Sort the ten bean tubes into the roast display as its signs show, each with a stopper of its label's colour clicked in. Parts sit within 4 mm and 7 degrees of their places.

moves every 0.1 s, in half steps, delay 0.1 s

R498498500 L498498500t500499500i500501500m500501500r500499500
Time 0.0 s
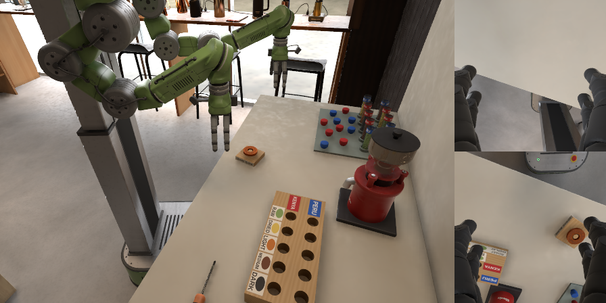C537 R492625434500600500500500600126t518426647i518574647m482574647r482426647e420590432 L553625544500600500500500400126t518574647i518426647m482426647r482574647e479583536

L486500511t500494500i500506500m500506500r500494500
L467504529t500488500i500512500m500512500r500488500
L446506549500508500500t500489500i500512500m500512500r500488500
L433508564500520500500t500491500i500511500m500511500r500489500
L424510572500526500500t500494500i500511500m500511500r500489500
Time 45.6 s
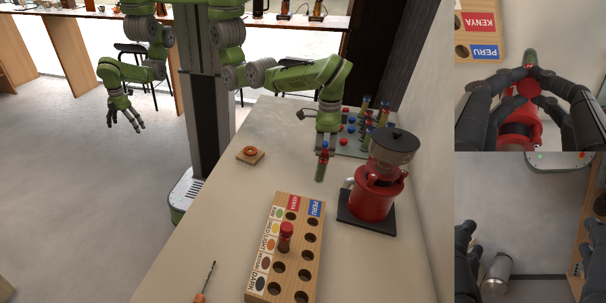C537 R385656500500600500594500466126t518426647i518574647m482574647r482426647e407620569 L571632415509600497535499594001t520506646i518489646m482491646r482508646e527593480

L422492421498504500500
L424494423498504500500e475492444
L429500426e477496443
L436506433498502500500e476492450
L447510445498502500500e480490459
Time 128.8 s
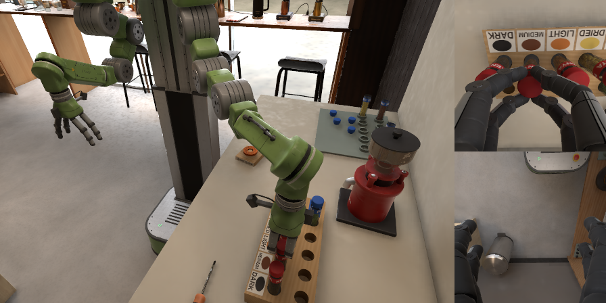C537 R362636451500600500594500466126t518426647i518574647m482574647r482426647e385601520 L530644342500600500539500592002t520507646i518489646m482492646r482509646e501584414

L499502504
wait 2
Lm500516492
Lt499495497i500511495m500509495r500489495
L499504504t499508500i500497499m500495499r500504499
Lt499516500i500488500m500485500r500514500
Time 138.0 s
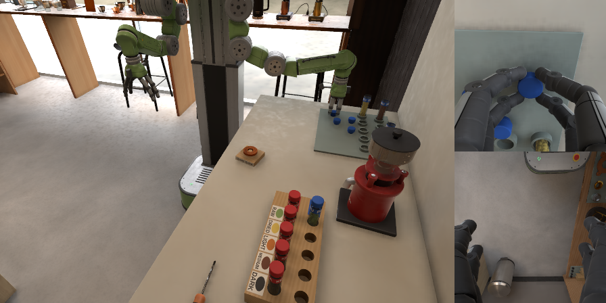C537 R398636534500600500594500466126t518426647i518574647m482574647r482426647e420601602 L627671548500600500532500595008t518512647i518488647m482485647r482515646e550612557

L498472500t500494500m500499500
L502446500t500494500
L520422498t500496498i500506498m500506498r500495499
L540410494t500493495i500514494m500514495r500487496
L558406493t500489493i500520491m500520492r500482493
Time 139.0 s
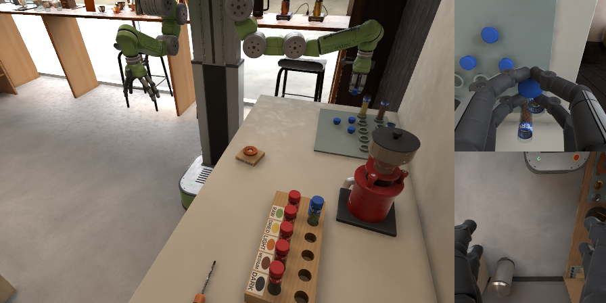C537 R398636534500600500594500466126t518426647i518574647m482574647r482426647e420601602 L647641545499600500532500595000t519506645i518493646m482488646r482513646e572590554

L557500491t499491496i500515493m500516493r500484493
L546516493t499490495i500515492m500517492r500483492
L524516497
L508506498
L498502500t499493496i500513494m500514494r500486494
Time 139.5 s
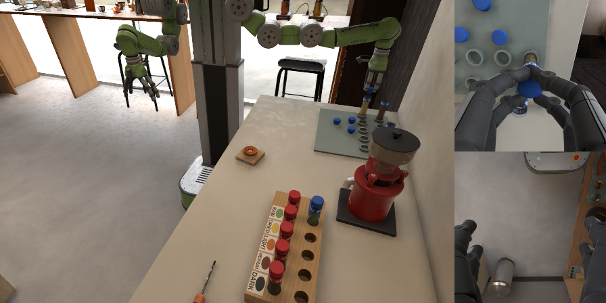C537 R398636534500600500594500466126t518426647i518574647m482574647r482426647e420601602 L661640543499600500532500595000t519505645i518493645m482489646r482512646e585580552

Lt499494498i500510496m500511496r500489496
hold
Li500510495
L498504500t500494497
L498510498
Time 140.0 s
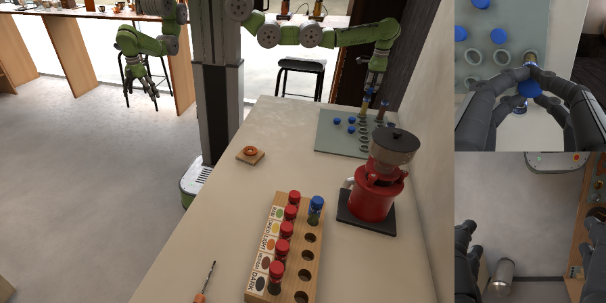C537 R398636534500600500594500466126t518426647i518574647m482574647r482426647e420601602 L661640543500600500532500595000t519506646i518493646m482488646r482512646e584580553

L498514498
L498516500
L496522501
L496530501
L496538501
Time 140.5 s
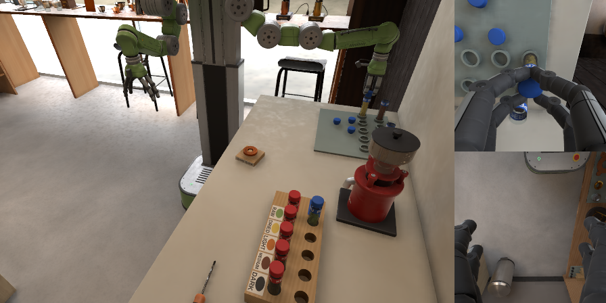C537 R398636534500600500594500466126t518426647i518574647m482574647r482426647e420601602 L661645543500600500532500595000t519506646i518493646m482488646r482512646e584582552

L492554502t499493496i500512494m500513494r500487494
L492560500t499492496i500514494m500515493r500485494
Lt499491495i500515493m500516493r500483493
L496536501t499492496
L498508500
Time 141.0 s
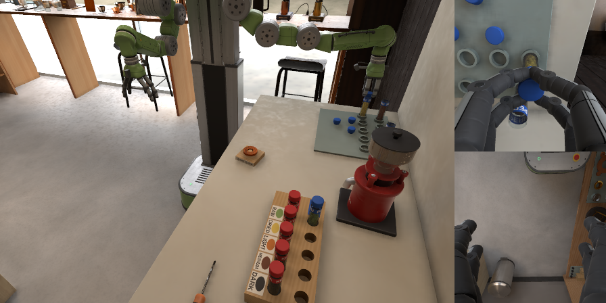C537 R396636534500600500594500466126t518426647i518574647m482574647r482426647e420601602 L661647543503600499532500595000t520504644i518493644m482490644r482512644e584584552

L498486500i500515494
L498472500
L498460500t498493497i500513495m500513495r500486495e502490500
L494462503t498495498i500510496m500510496r500488496e502490500
L493474503
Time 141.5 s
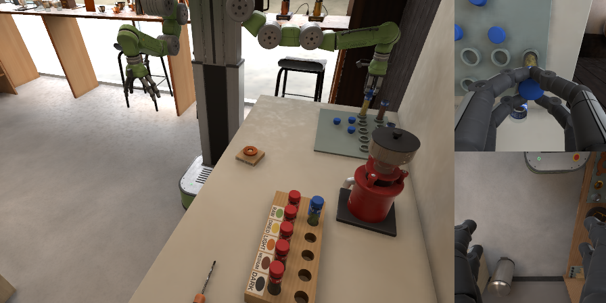C537 R398635534499600500594501466126t518426647i518574647m482574647r482426647e420601602 L662643543500600500532500595000t520505645i518493645m482490645r482513645e584582552

Lt499494497i500511495m500511495r500487495
L498498498t499492496i500513494m500513494r500485494
Lt499491496i500514493m500515493r500483493
Li500515493r500482493
hold
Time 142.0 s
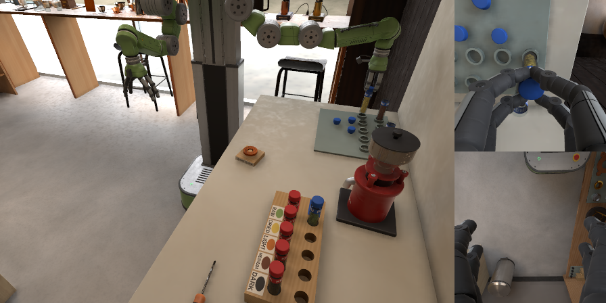C537 R398636534500600500594500466126t518426647i518574647m482574647r482426647e420601602 L661640543500600500532500595000t520505645i518493645m482489645r482513646e584581552

hold
L483488485
L467480468
L454476452
L446474441
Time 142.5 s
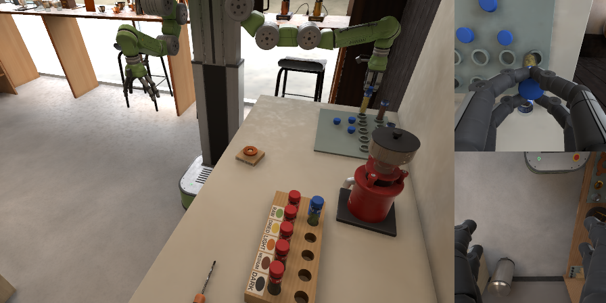C537 R398636534500600500594500466126t518426647i518574647m482574647r482426647e420601602 L658638540500600500532500595000t520505645i518493645m482489645r482513646e582582551

L438476432
L434480431
L433484429
L434486431
L437490435
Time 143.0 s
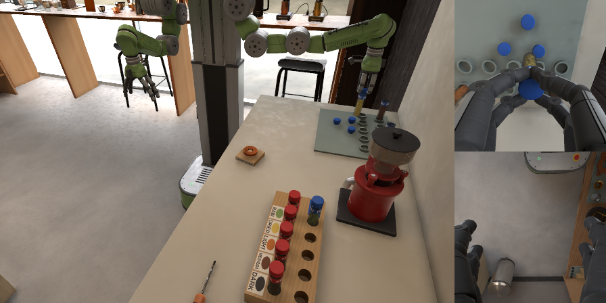C537 R398636534500600500594500466126t518426647i518574647m482574647r482426647e420601602 L643632522501600500532500595000t520505645i518493645m482489645r482513646e570585544

L444492440
L454494450
L465496464
L480498481
L493496495
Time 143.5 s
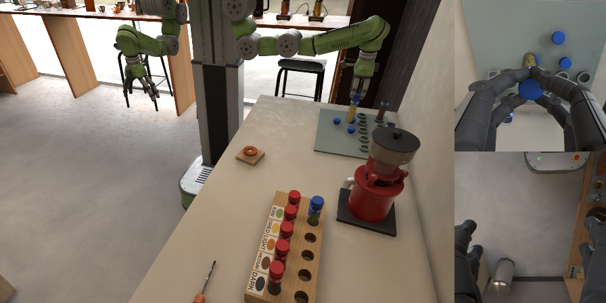C537 R398636534500600500594500466126t518426647i518574647m482574647r482426647e420601602 L629631508500600500532500595000t520505645i518493645m482489645r482513646e561585539

hold
L498498502
hold
hold
hold
B505500500
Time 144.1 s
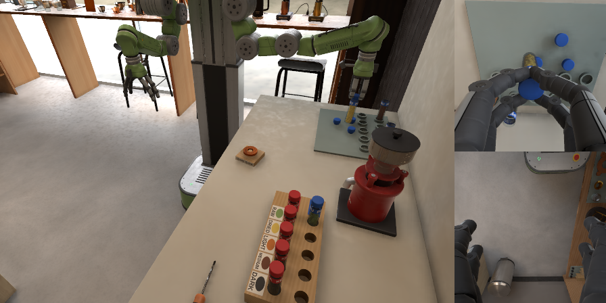C537 R398636534500600500594500466126t518426647i518574647m482574647r482426647e420601602 L629631507500600500532500595000t520505645i518493645m482489645r482513646e560585538

B514500500
B525500500
B535500500
B543500499
B550500499
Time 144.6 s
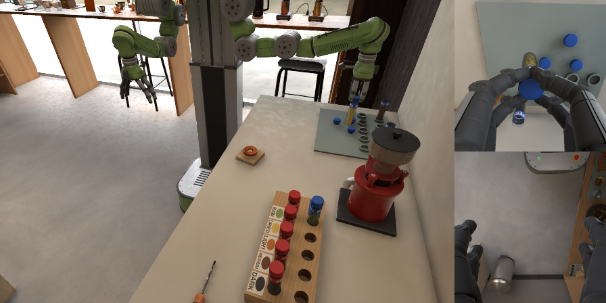C537 R395635526500600500594500466126t518426647i518574647m482574647r482426647e417601593 L626630499500600499532501595000t520505645i518493645m482489645r482513646e557585530

B555500499
B559500500
B561500500
B561500500
B559499499
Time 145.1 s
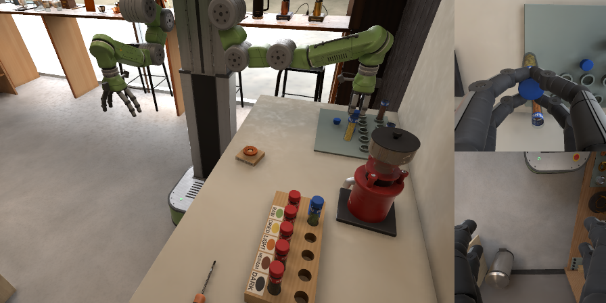C537 R384636497500600500594500466126t518426647i518574647m482574647r482426647e407601565 L615631470500600500532500595000t520505645i518493645m482489645r482513646e547585502

B555499499
B549500499
B543500500
B534500500
B525500500
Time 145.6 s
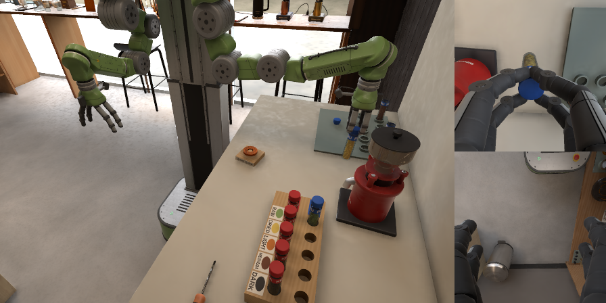C537 R374636471500600500594500465126t518426647i518574647m482574647r482426647e397601539 L605631442500600500533500594000t520505645i518493645m482489645r482513646e537585475

B515500500
hold
hold
hold
hold
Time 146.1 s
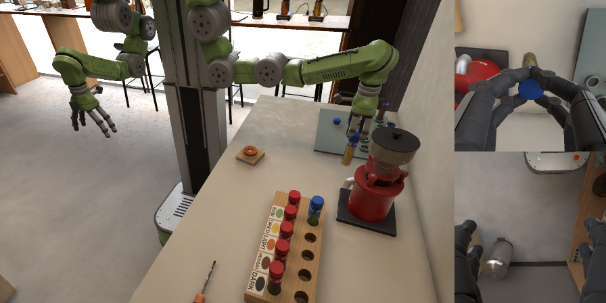C537 R372636464500600500594500465126t518426647i518574647m482574647r482426647e395601533 L602631436500600500533500595000t520505645i518493645m482489645r482513646e534585469

hold
hold
hold
hold
hold
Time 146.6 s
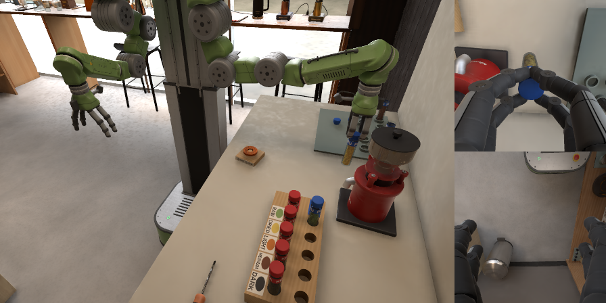C537 R372636464500600500594500465126t518426647i518574647m482574647r482426647e395601532 L602631436500600500533500595000t520505645i518493645m482489645r482513646e534585469

L469496496
L436494484
L413490470
L406484457
L407480442
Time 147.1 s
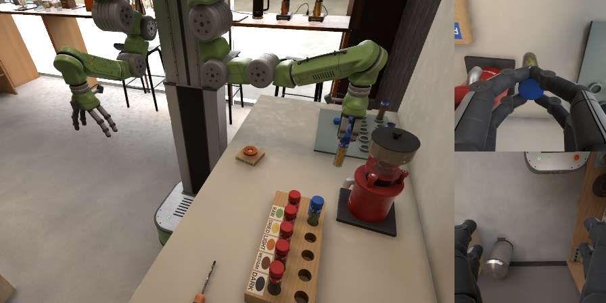C537 R372636465500600500594500465126t518426647i518574647m482574647r482426647e395601532 L592630433500600500533500594000t520505645i518493645m482489645r482513646e526586469

L417476430500502502500e463494479
L437468416e485486464
L456460407
L473452401498502500500
L483448401
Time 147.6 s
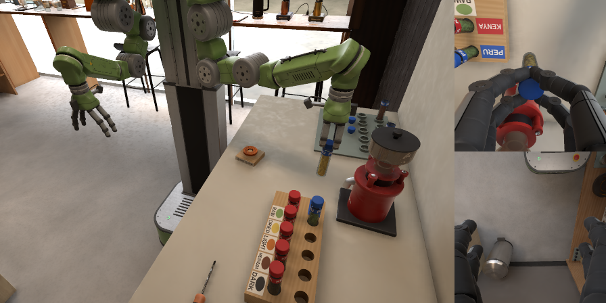C537 R372636464500600500594500465126t518426647i518574647m482574647r482426647e395601532 L573623413500600500533500594000t520505645i518493645m482489645r482513646e518582462

L491444402498502500500
L493442401e528448425
L493446400498504500500e526456422
L491456400e522458423
L486472405498502498500
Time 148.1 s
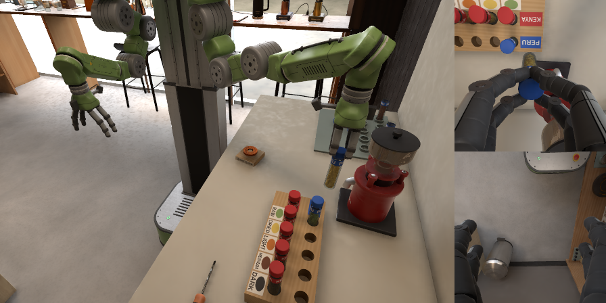C537 R372636464500600500594500465126t518426647i518574647m482574647r482426647e395601532 L570609386499600501536500593000t520505645i518493645m482489645r482513646e524569443

L477488413498502498500
L468512429
L464534448498502498500
L457558469498502498500
L455574488498502498500
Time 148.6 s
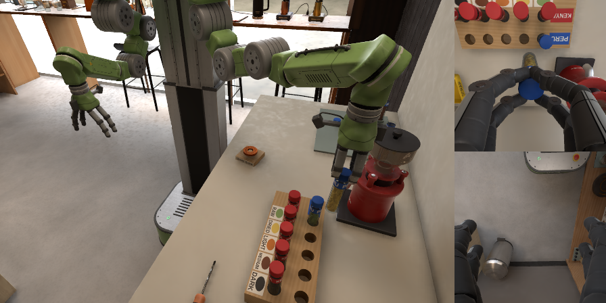C537 R372636464500600500594500465126t518426647i518574647m482574647r482426647e395601533 L564610364500600501537499593000t520505645i518493645m482489645r482513646e524563428

L458584506498502500500
L464584515498502500500
L473572517
L481554516
L490528512
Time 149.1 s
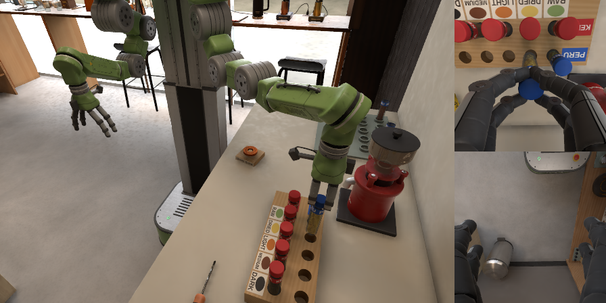C537 R372636464500600500594500465126t518426647i518574647m482574647r482426647e395601533 L554631364500600500539500592000t520505645i518493645m482489645r482513646e518580432

hold
L498496502
hold
L498498502
L508502500
L516506499
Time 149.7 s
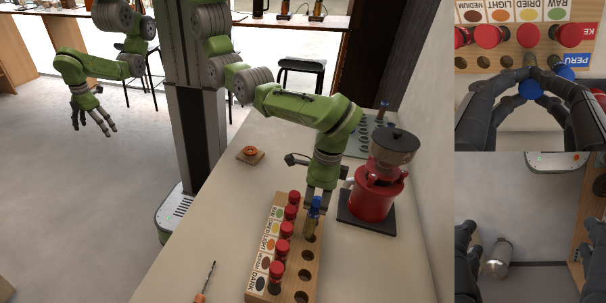C537 R372636464500600500594500465126t518426647i518574647m482574647r482426647e395601532 L553635365500600500539500592000t520505645i518493645m482489645r482513646e517583433

L512508500
L504510501
L500512502
L498518502
L496526501
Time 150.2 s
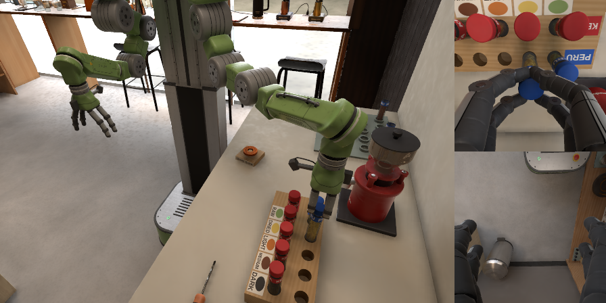C537 R372636464500600500594500465126t518426647i518574647m482574647r482426647e395601532 L556638365500600500539500592000t520505645i518493645m482489645r482513646e518584432

L496528501
L496528501
L496522503
L496512503
hold
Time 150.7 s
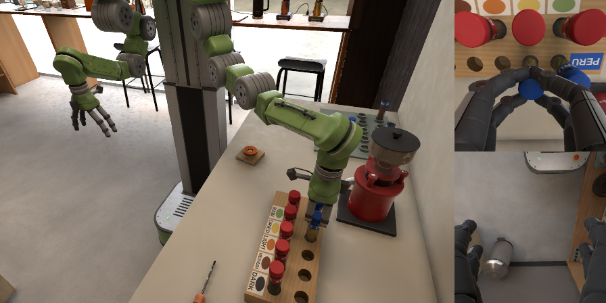C537 R372636464500600500594500465126t518426647i518574647m482574647r482426647e395601532 L555645364500600500539500592000t520505645i518493645m482489645r482513646e518587432

hold
hold
L498506502r500483493
Lt499498498i500508496m500509496r500490496
Lt499510501i500493500m500496500r500502500
Lt499518501i500484501m500487501r500511500
